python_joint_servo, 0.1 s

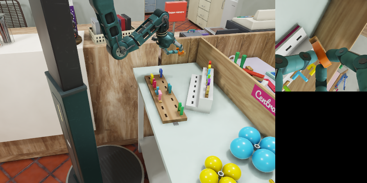R joints 8 6 118 7 -113 12, 521 -54 210, 76 -13 -63, 58 -28 76, 16, tips 0 -15 151, 15 9 152, -14 8 151. Torso joints 832. Base. Camera -312 -825 677, 48 67 -56, 81 -58 -1
arm.servo_j([0.140, 0.111, 2.056, 0.118, -1.965, 0.216])
arm.gripper.move(0.016)
arm.move_thumb(0.000, -0.015, 0.151)
arm.move_index(0.015, 0.009, 0.152)
arm.move_middle(-0.014, 0.008, 0.151)
torso.move(0.832)
base.move(0.000, 0.000, 0.000)

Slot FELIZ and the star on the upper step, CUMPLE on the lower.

arm.servo_j([0.184, 0.192, 1.980, 0.257, -1.961, 0.503])
arm.gripper.move(0.001)
arm.move_thumb(0.000, -0.013, 0.150)
arm.move_index(0.009, 0.005, 0.150)
arm.move_middle(-0.010, 0.006, 0.149)
